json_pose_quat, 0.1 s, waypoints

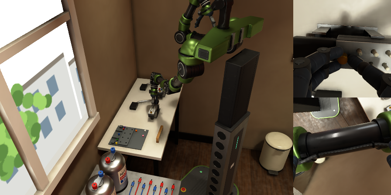R 276 -198 1626, 0 0 -100, 100 0 0, 126, tips 0 -75 146, 12 74 147, -12 74 147. L 580 24 955, 1 -2 -100, -46 89 -3, 7, tips 0 16 145, 12 -7 146, -12 -8 147. Base. Camera -663 1274 2261, 60 -56 -58, -71 -70 -5
{"right": {"position": [0.276, -0.198, 1.626], "rotation": [0.001, -0.707, -0.707, 0.001], "gripper": 0.126, "thumb": [0.000, -0.075, 0.146], "index": [0.012, 0.074, 0.147], "middle": [-0.012, 0.074, 0.147]}, "left": {"position": [0.580, 0.024, 0.955], "rotation": [0.004, -0.237, 0.971, -0.013], "gripper": 0.007, "thumb": [0.000, 0.016, 0.145], "index": [0.012, -0.007, 0.146], "middle": [-0.012, -0.008, 0.147]}, "base": [0.000, 0.000, 0.000]}

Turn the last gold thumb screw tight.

{"right": {"position": [0.275, -0.197, 1.626]}, "left": {"position": [0.581, 0.023, 0.955], "rotation": [-0.002, 0.052, 0.999, -0.012], "gripper": 0.000, "thumb": [0.000, 0.009, 0.142], "index": [0.012, -0.003, 0.144], "middle": [-0.012, -0.003, 0.145]}}
